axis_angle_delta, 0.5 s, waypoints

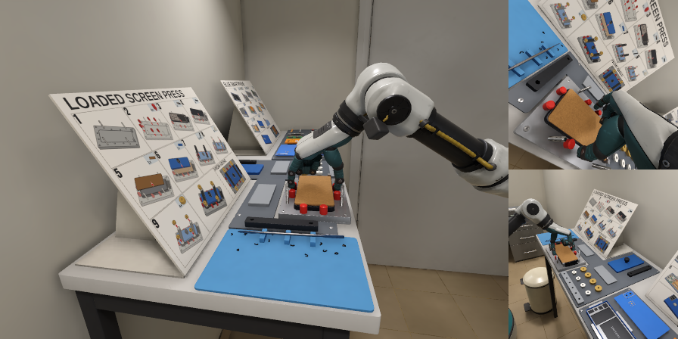R 567 -385 32, -3 -27 -96, 99 -17 1, 55, tips 15 -1 124, 15 94 125, 6 43 74, -10 40 66, -22 40 59. Base. Camera 651 146 240, 7 -95 -31, -100 -6 -6

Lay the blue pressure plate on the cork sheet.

position: 0.0 0.0 5.6; gripper: 7.0; thumb: 0.1 -1.2 -0.1; index: 0.1 1.1 -0.1; middle: 0.0 0.0 0.0; ring: 0.0 0.0 0.0; little: 0.0 0.0 0.1
base: 0.0 0.0 0.0
